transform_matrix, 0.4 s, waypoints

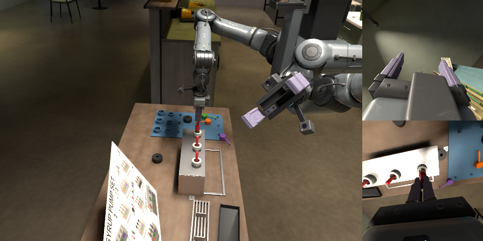R 386 -160 1007, 0 0 -100, -21 -98 1, 10. L 434 585 1490, 64 74 22, 55 -25 -80, 94. Base. Camera 671 1030 1748, -14 -84 -53, -99 15 3
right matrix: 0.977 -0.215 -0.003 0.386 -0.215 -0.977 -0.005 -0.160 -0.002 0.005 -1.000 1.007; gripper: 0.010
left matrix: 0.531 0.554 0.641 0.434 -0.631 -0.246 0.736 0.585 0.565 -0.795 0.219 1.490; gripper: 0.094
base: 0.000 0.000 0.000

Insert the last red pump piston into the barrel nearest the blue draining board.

right matrix: 0.977 -0.215 -0.002 0.385 -0.215 -0.977 -0.004 -0.160 -0.002 0.005 -1.000 1.003; gripper: 0.007
